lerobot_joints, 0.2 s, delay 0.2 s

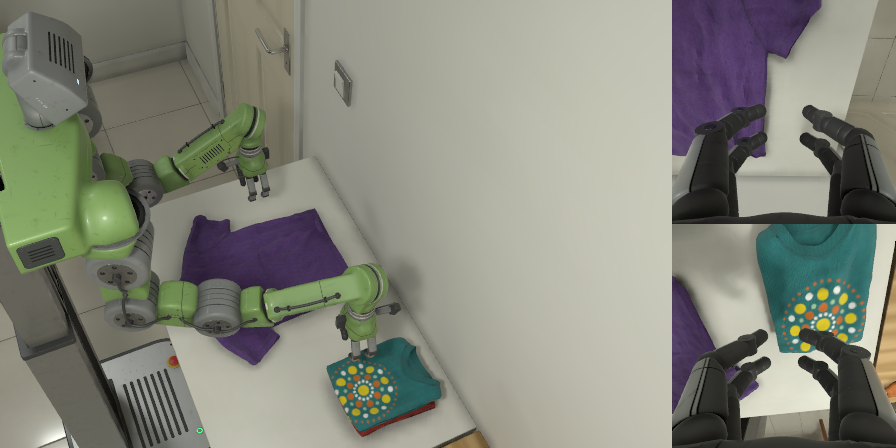R joints 22 -3 65 49 123 145 -161, 507 -366 166, 0 0 -100, -14 -99 -1, 34, tips 18 -25 147, 18 25 146, -18 25 147, -18 -24 146. L joints -1 -7 40 85 107 163 18, 471 190 125, 1 1 -100, 0 100 1, 40, tips 19 28 147, 18 -28 147, -18 -28 147, -18 28 147. Torso joints 747. Base. Camera 62 -1042 1658, 29 53 -79, 90 -43 5
{"right_j1.pos": 21.8, "right_j2.pos": -2.5, "right_j3.pos": 65.2, "right_j4.pos": 48.8, "right_j5.pos": 122.7, "right_j6.pos": 144.9, "right_j7.pos": -161.2, "right_grip.pos": 27, "right_thumb_x.pos": 18.2, "right_thumb_y.pos": -25.1, "right_thumb_z.pos": 146.6, "right_index_x.pos": 18.4, "right_index_y.pos": 24.7, "right_index_z.pos": 146.3, "right_middle_x.pos": -18.4, "right_middle_y.pos": 24.7, "right_middle_z.pos": 146.6, "right_ring_x.pos": -18.4, "right_ring_y.pos": -24.4, "right_ring_z.pos": 146.5, "left_j1.pos": -1.2, "left_j2.pos": -6.9, "left_j3.pos": 39.7, "left_j4.pos": 85.4, "left_j5.pos": 106.7, "left_j6.pos": 162.5, "left_j7.pos": 18.0, "left_grip.pos": 32, "left_thumb_x.pos": 18.5, "left_thumb_y.pos": 27.8, "left_thumb_z.pos": 146.8, "left_index_x.pos": 18.4, "left_index_y.pos": -27.9, "left_index_z.pos": 146.8, "left_middle_x.pos": -18.4, "left_middle_y.pos": -27.9, "left_middle_z.pos": 146.7, "left_ring_x.pos": -18.4, "left_ring_y.pos": 27.8, "left_ring_z.pos": 146.8, "t1.pos": 747.0, "forward.pos": 0.0, "left.pos": 0.0, "turn_left.pos": 0.0}

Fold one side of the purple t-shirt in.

{"right_j1.pos": 24.8, "right_j2.pos": -2.8, "right_j3.pos": 67.2, "right_j4.pos": 48.0, "right_j5.pos": 121.3, "right_j6.pos": 146.2, "right_j7.pos": -162.2, "right_grip.pos": 27, "right_thumb_x.pos": 18.2, "right_thumb_y.pos": -25.1, "right_thumb_z.pos": 147.1, "right_index_x.pos": 18.4, "right_index_y.pos": 25.5, "right_index_z.pos": 147.0, "right_middle_x.pos": -18.4, "right_middle_y.pos": 25.1, "right_middle_z.pos": 146.7, "right_ring_x.pos": -18.4, "right_ring_y.pos": -24.7, "right_ring_z.pos": 147.1, "left_j1.pos": -14.7, "left_j2.pos": -11.4, "left_j3.pos": 38.6, "left_j4.pos": 91.4, "left_j5.pos": 104.3, "left_j6.pos": 165.2, "left_j7.pos": 29.3, "left_grip.pos": 32, "left_thumb_x.pos": 18.5, "left_thumb_y.pos": 27.9, "left_thumb_z.pos": 146.8, "left_index_x.pos": 18.4, "left_index_y.pos": -28.2, "left_index_z.pos": 146.8, "left_middle_x.pos": -18.4, "left_middle_y.pos": -28.0, "left_middle_z.pos": 146.7, "left_ring_x.pos": -18.4, "left_ring_y.pos": 27.9, "left_ring_z.pos": 146.7, "t1.pos": 747.0, "forward.pos": 0.1, "left.pos": 0.0, "turn_left.pos": 0.0}
